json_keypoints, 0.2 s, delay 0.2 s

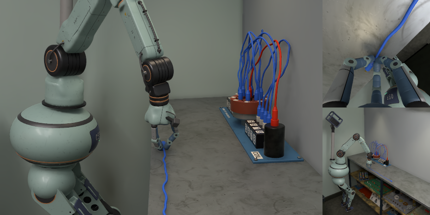R 323 -279 15, 1 14 -99, -100 0 -1, 0, tips 0 -13 146, 4 3 146, -5 4 142. Base. Camera 331 -1387 432, 0 97 -25, 100 -1 -5
{"arm": {"points": [322.5, -295.7, 134.1, 333.6, -279.3, 15.3, 313.2, -279.2, 15.1], "thumb": [0.0, -13.2, 145.7], "index": [3.9, 3.2, 145.8], "middle": [-4.7, 4.4, 141.7]}, "base": [0.0, 0.0, 0.000]}

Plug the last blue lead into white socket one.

{"arm": {"points": [322.5, -276.0, 165.4, 343.9, -261.3, 46.7, 305.3, -263.2, 45.8], "thumb": [0.0, 7.8, 133.7], "index": [-21.1, -11.8, 124.8], "middle": [11.3, -6.5, 129.7]}}
